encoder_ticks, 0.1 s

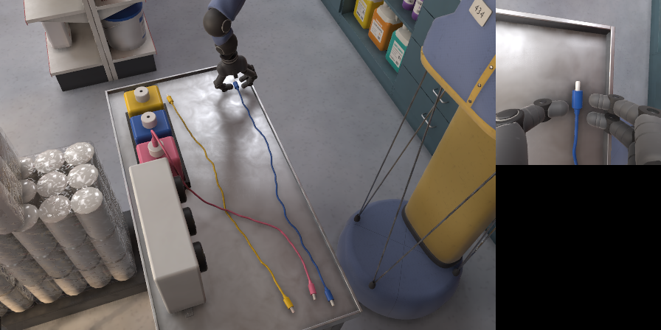R joints 78 66 -119 94 -66 -11 -55, 542 -632 16, -19 -16 -97, -98 11 18, 28, tips 0 -26 159, 15 25 160, -15 24 160. Torso joints 903. Camera 995 572 1275, -22 -54 -81, -92 38 0
2937,2796,699,3123,1302,1921,1422,28,0,-26,159,15,25,160,-15,24,160,903

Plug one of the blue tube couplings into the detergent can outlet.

2928,2793,699,3116,1313,1919,1420,29,0,-27,159,15,25,160,-15,24,160,903
